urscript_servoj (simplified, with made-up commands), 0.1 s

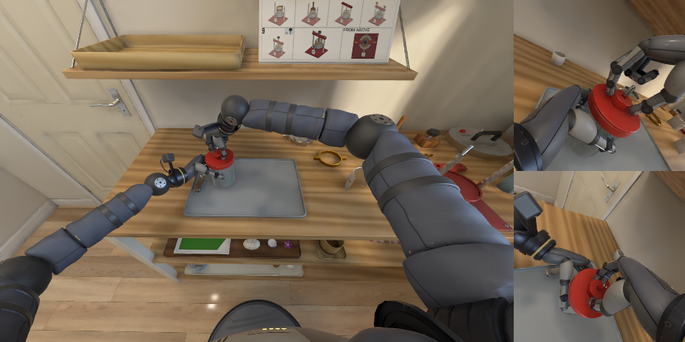R joints 89 15 -88 82 -112 60 -144, 614 55 155, 0 0 -100, 82 58 0, 34, tips 15 21 125, 24 70 126, 6 71 126, -10 40 66, -21 39 60. L joints 47 42 -63 89 101 -15 34, 615 58 86, 1 -94 -34, -100 -1 0, 89, tips 14 7 124, 21 -97 126, 4 -97 126, -13 -96 122, -28 -93 108. Torso joints 703. Camera 129 -12 555, 68 -10 -72, -15 -99 0
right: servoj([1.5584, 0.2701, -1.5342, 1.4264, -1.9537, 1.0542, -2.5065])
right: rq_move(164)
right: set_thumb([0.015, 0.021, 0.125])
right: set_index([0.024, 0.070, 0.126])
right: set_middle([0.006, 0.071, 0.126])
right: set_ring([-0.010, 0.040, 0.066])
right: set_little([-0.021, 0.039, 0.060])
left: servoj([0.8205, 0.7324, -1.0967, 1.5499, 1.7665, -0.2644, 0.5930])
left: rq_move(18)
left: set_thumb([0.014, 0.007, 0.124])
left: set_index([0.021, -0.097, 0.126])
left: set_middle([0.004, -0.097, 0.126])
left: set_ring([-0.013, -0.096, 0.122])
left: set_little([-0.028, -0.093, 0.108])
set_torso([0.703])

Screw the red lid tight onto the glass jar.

right: servoj([1.5637, 0.2624, -1.5422, 1.4342, -1.9879, 1.0765, -2.4275])
right: rq_move(213)
right: set_thumb([0.017, 0.046, 0.117])
right: set_index([0.022, 0.057, 0.122])
right: set_middle([0.005, 0.056, 0.121])
right: set_ring([-0.010, 0.040, 0.063])
right: set_little([-0.020, 0.039, 0.056])
left: servoj([0.8198, 0.7326, -1.0952, 1.5495, 1.7691, -0.2661, 0.5918])
left: rq_move(58)
left: set_thumb([0.014, -0.025, 0.127])
left: set_index([0.020, -0.083, 0.128])
left: set_middle([0.004, -0.081, 0.125])
left: set_ring([-0.012, -0.090, 0.122])
